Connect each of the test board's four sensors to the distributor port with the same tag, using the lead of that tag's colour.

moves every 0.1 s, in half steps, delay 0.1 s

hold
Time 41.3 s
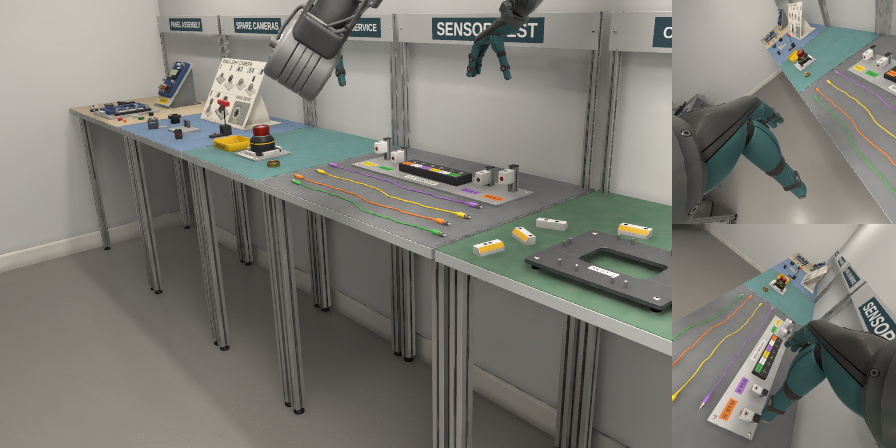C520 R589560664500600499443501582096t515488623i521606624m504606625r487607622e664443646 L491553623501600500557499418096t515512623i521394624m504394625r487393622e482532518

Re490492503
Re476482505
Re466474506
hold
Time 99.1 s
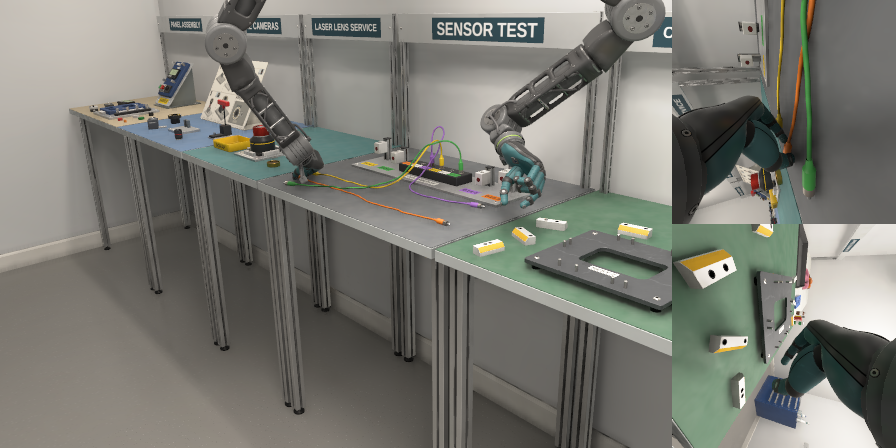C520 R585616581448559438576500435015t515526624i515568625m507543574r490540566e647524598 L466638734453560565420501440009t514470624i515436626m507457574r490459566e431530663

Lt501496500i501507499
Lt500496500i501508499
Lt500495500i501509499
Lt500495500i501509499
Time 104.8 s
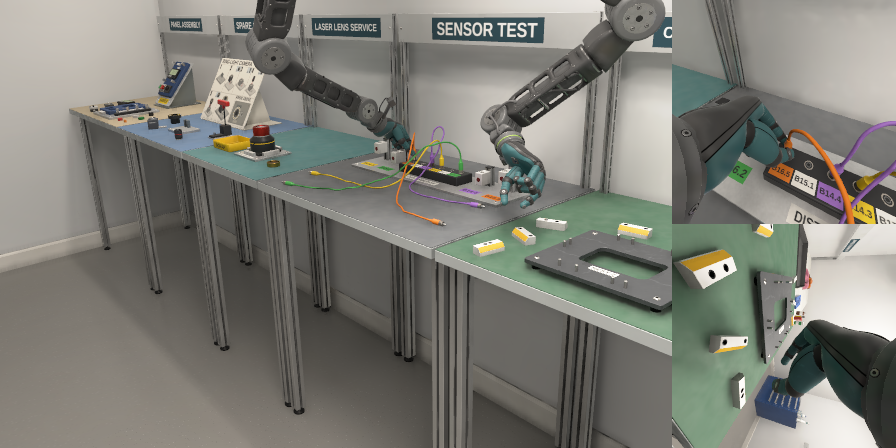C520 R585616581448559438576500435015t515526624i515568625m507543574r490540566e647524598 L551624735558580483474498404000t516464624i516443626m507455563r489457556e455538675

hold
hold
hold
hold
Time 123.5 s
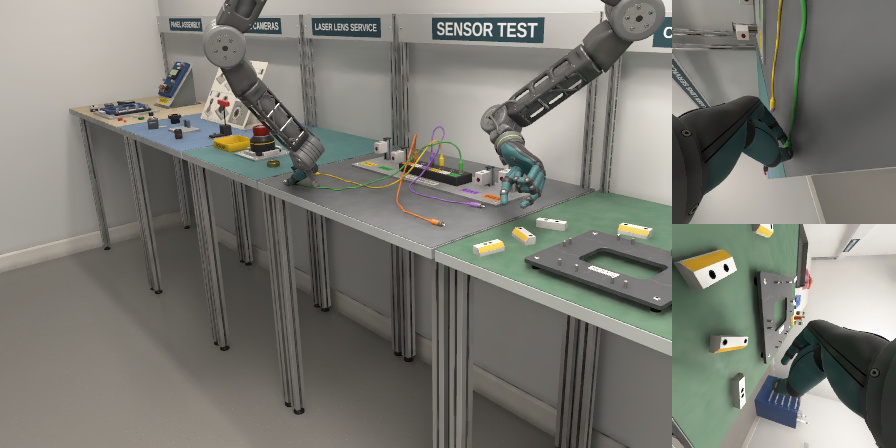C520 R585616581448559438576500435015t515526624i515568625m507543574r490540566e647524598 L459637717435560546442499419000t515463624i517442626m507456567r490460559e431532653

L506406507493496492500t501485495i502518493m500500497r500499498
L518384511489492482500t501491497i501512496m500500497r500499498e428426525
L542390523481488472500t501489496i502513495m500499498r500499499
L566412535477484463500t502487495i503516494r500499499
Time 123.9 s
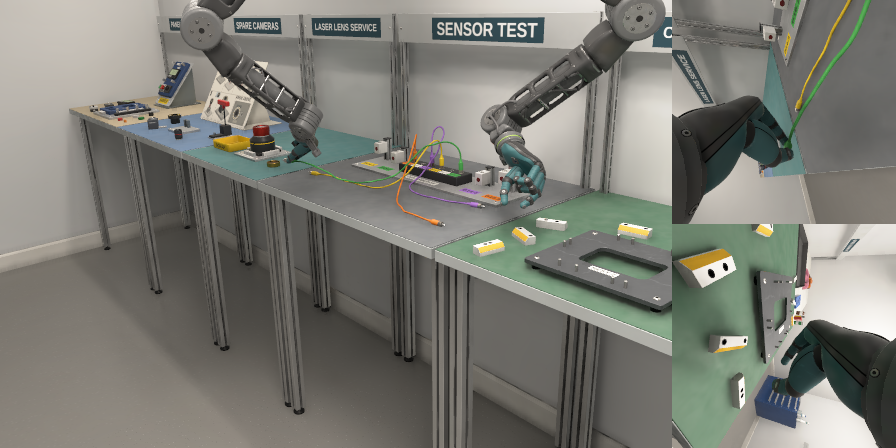C520 R585616581448559438576500435015t515526624i515568625m507543574r490540566e647524598 L462618719439568540445499417000t515464624i516442626m507456563r490458556e419521655

L586442540475482455500t502484494i503518493
L593466542474482453500t502481493i503519492
L597484547476482453500t502488497i502513496
L599494548478482452500e535530527
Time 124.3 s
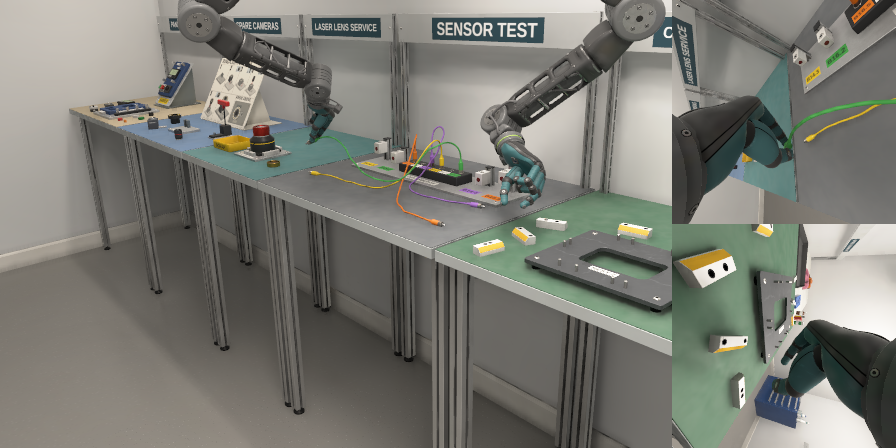C520 R585616581448559438576500435015t515526624i515568625m507543574r490540566e647524598 L481607726461590518456499410000t515464624i516443626m507455563r490457555e416516662

L601498546479482450500
L601498546481482449500t502486495i503515494
L599500546484482451500t502483494i503518493
L599500546484482451500t502481493i503519492
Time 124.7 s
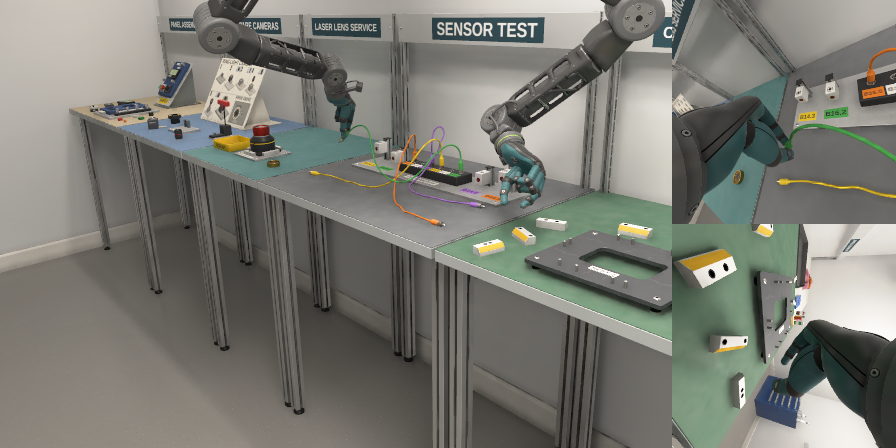C520 R585616581448559438576500435015t515526624i515568625m507543574r490540566e646524598 L504607736494600501468499405000t515464624i516443626m507455563r490457555e425523667

L596502545485484448500t503479492i504521491
L593504542489482447500t503477491i505523490
L586510540491482448500
L578516534492482450500
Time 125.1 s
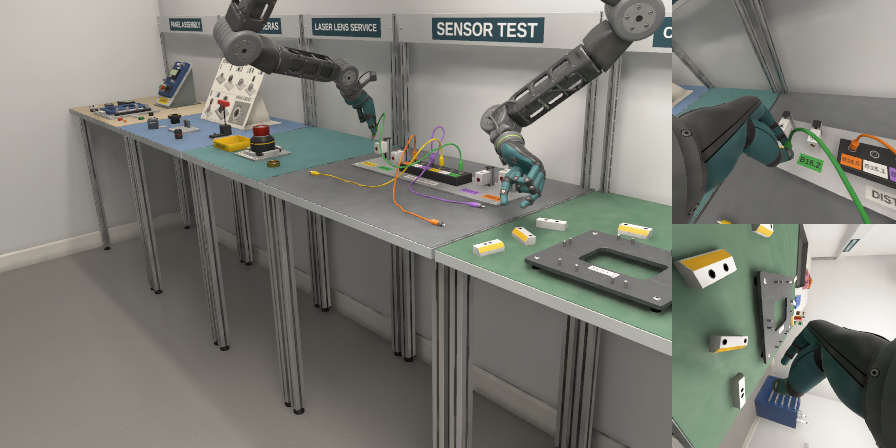C520 R585616581448559438576500435015t515526624i515568625m507543574r490540566e646524598 L526608745532595493480499402000t515464624i516443626m507455563r490457555e437532670

L560522526494484456500
L538526516496488464500
L519526507498494478500
L505524503500496492500t502484494i503517494
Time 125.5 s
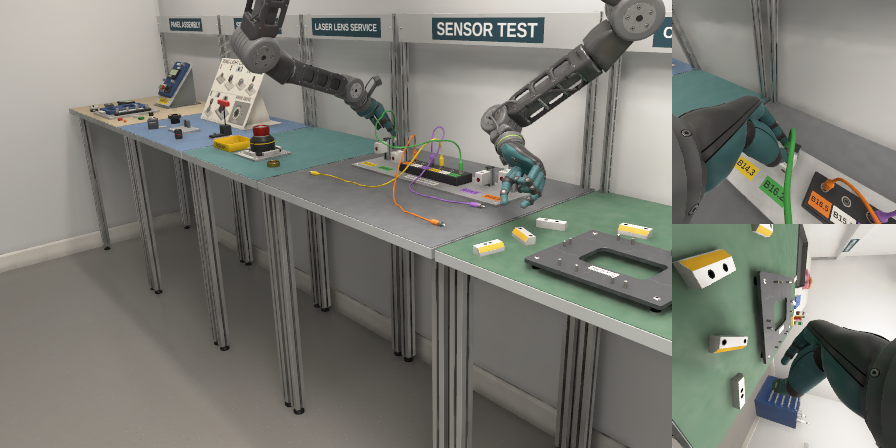C520 R585616581448559438576500435015t515526624i515568625m507543574r490540566e646524598 L538612750559581493490499401000t515464624i516443626m507455563r490457555e447537671

L501516502t501489496i502511496
L500510500
hold
hold
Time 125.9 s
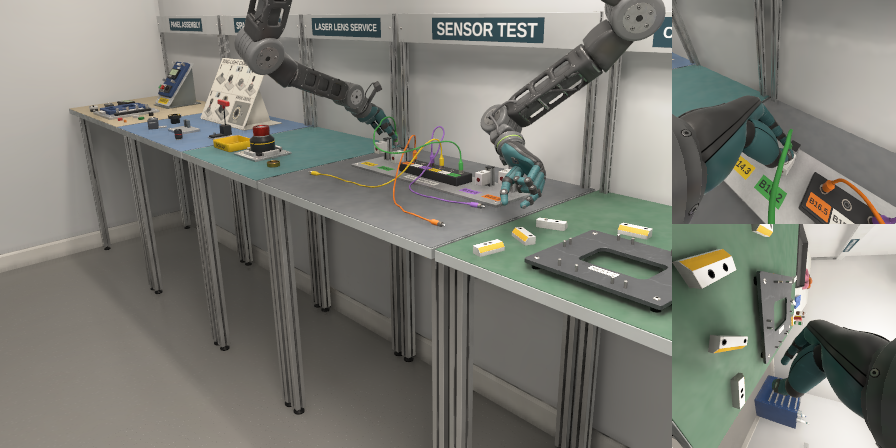C520 R585616581448559438576500435015t515526624i515568625m507543574r490540566e646524598 L538615750560580494491499400001t515465624i516443626m507455563r490457555e449538671

hold
hold
hold
hold
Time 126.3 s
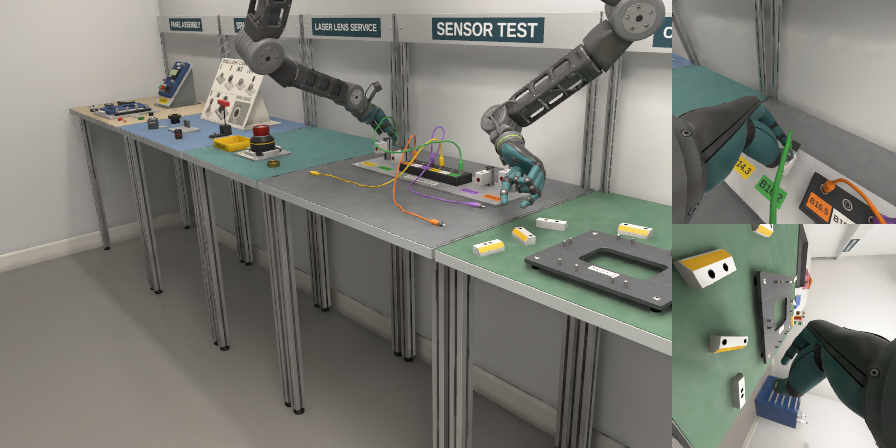C520 R585616581448559438576500435015t515526624i515568625m507543574r490540566e646524598 L538615750560580494491499400001t515465624i516443626m507455563r490457555e449538671

hold
hold
L500502500
L501506502
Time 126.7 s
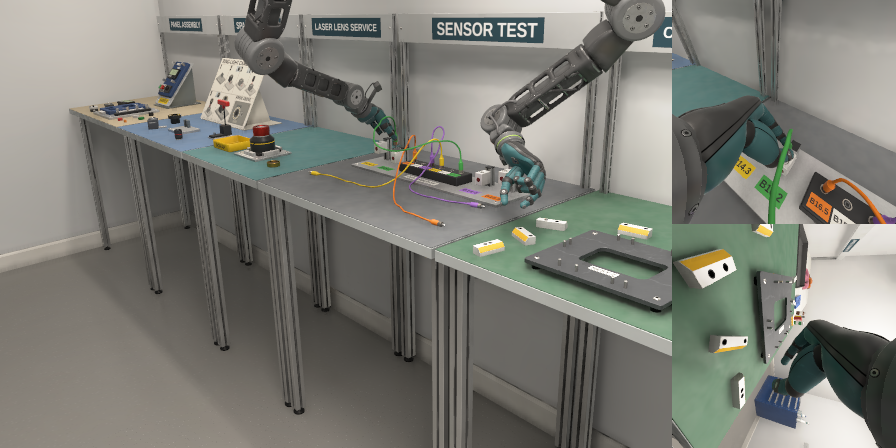C520 R585616581448559438576500435015t515526624i515568625m507543574r490540566e646524598 L538615750560580494491499400001t515465624i516443626m507455563r490457555e449538671

L499510504498500499500
L499510502
L499510502498500501500
L500512500
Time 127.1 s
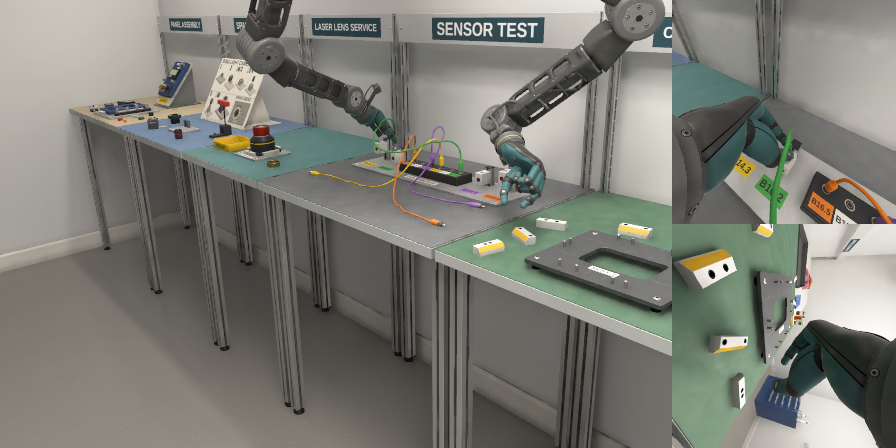C520 R585616581448559438576500435015t515526624i515568625m507543574r490540566e646524598 L538617751560580493491498400001t515465624i516443626m507455563r490457555e450538672

L502512499
L499512498
L498512499
L498512499t502488496
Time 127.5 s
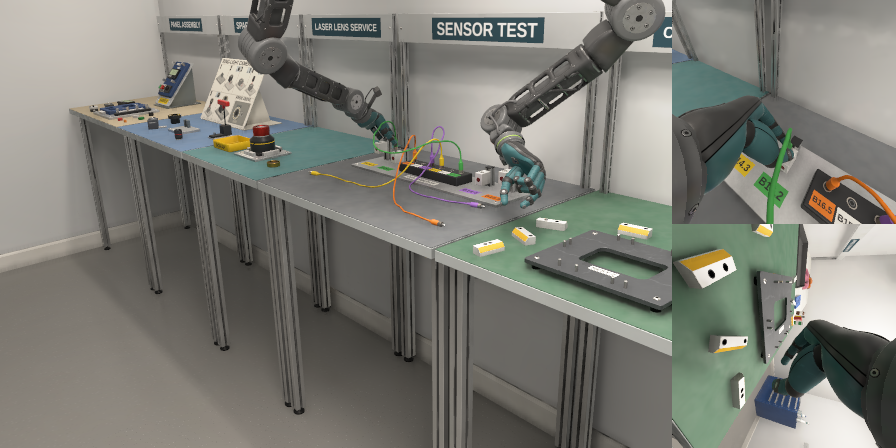C520 R585616581448559438576500435015t515526624i515568625m507543574r490540566e646524598 L538619750560580493491498400001t515465624i516443626m507455563r490457555e451538673

L497512497t501486495i502514495
Lt501484495i503516494
Lt500482494i503519493
Lt501480492i504521491
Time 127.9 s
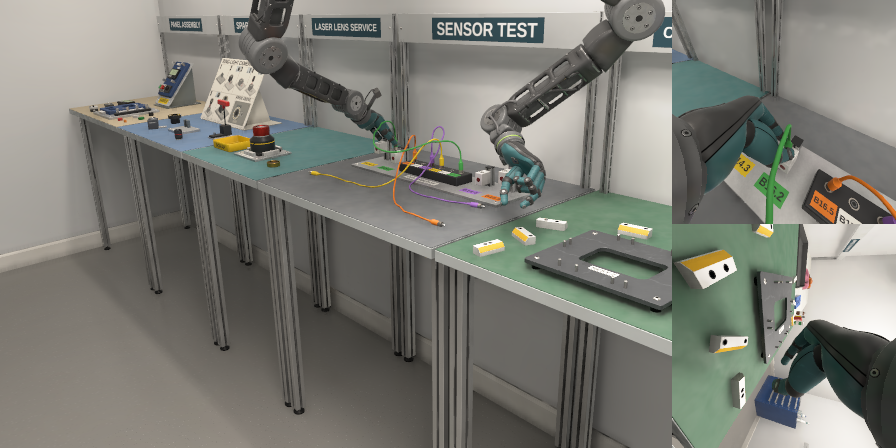C520 R585616581448559438576500435015t515526624i515568625m507543574r490540566e646524598 L538620751560579493491498400000t517464624i516443626m507455563r490457555e452538673

Lt501478491i505524490
hold
hold
L497514490t501475489i506528487
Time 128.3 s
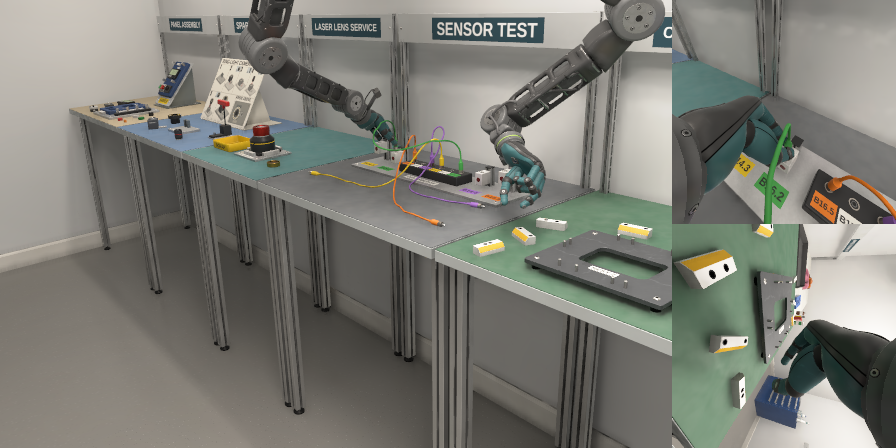C520 R585616581448559438576500435015t515526624i515568625m507543574r490540566e646524598 L538620751560579493491498400000t517463624i516443626m507455563r490457555e452538673

L496520485t502468485i507534482
L495526483t502468484i507535481
L495528483
L494530481
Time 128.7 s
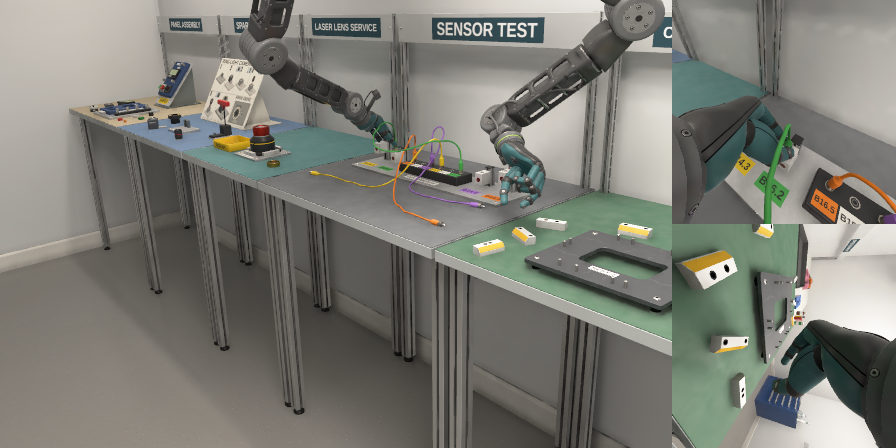C520 R585616582448559438576500435015t515526624i515568625m507543574r490540566e646524598 L538621750561579494491499400000t517462624i516442626m507455563r490457555e452538673

L494530481
L494530481
hold
hold
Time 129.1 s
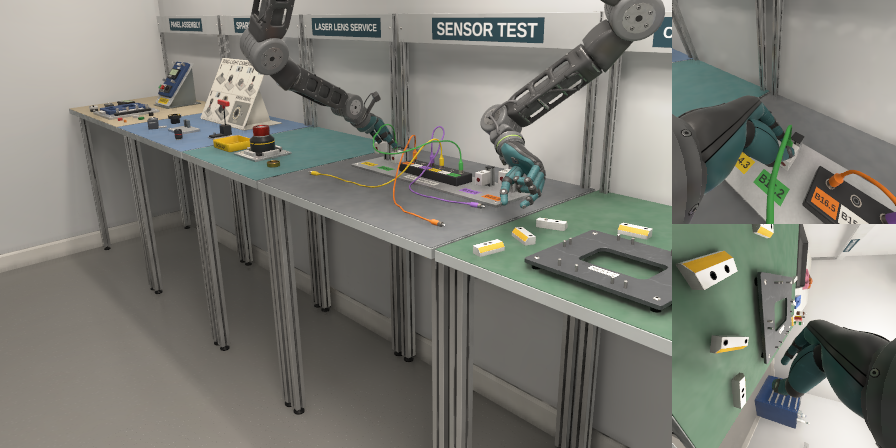C520 R585616582448559438576500435015t515526624i515568625m507543574r490540566e646524598 L538622750561579494491499400000t518462624i517442626m507455563r490457555e452538672

hold
hold
L498514486
L501504489
L502500493
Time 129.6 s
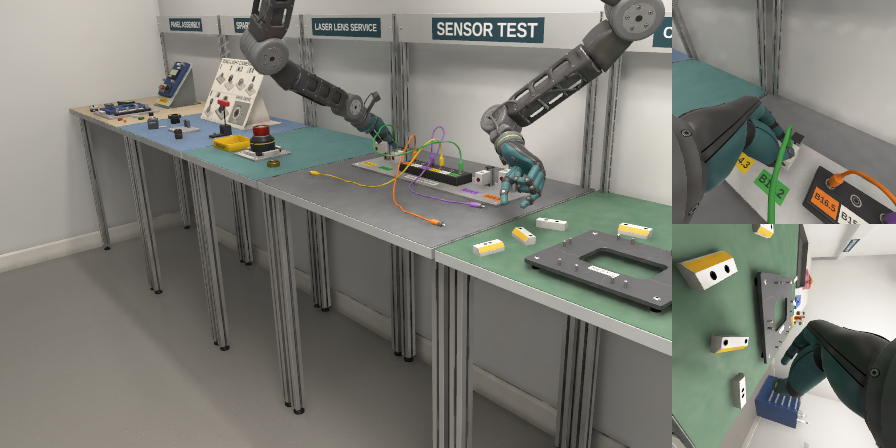C520 R585616582448559438576500435015t515526624i515568625m507543574r490540566e646524598 L538622750561579494491499400000t517462624i517442626m507455563r490457555e452538672

L503496495
hold
Lt505468484i507536480
hold
